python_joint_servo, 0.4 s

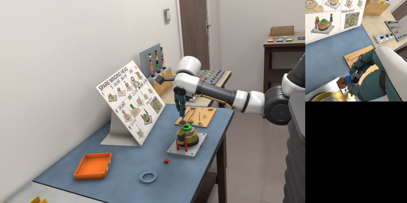R joints 20 7 91 -26 -91 58, 493 -372 126, 1 -1 -100, 43 -90 1, 15, tips 15 31 124, 24 61 125, 6 61 125, -10 41 58, -21 40 53. Torso joints 440. Base. Camera 249 582 567, 33 -87 -37, -94 -31 -13
arm.servo_j([0.343, 0.131, 1.580, -0.453, -1.591, 1.011])
arm.gripper.move(0.015)
arm.move_thumb(0.015, 0.031, 0.124)
arm.move_index(0.024, 0.061, 0.125)
arm.move_middle(0.006, 0.061, 0.125)
arm.move_ring(-0.010, 0.041, 0.058)
arm.move_little(-0.021, 0.040, 0.053)
torso.move(0.440)
base.move(0.000, 0.000, 0.000)

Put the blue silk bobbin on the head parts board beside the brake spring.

arm.servo_j([0.359, 0.196, 1.669, -0.390, -1.688, 0.968])
arm.gripper.move(0.000)
arm.move_thumb(0.016, 0.039, 0.122)
arm.move_index(0.023, 0.057, 0.124)
arm.move_middle(0.006, 0.058, 0.124)
arm.move_ring(-0.011, 0.042, 0.056)
arm.move_little(-0.021, 0.041, 0.052)
